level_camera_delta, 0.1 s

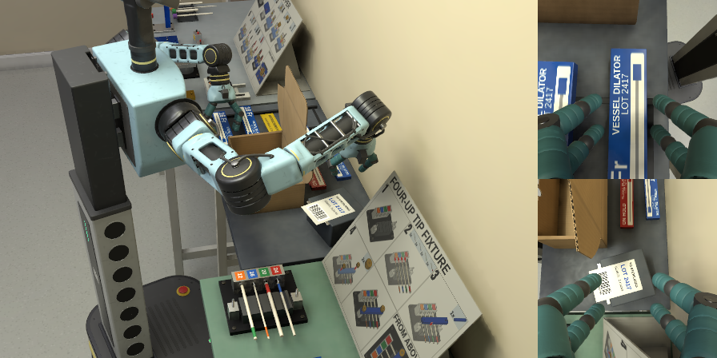R 201 925 1226, -9 91 41, 98 0 22, 51, tips 19 -34 131, 19 33 131, -19 33 131, -19 -33 131. L -115 1126 1660, 10 91 -41, -97 0 -23, 51, tips 19 33 131, 19 -34 131, -19 -34 131, -19 34 131. Base. Camera 1157, 1 62 78, 100 -2 0

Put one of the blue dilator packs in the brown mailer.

R500500500500500500500t500500500i500500500m500500500r500500500 L500500500500500500494t500495500i500505500m500505500r500495500 B500500500
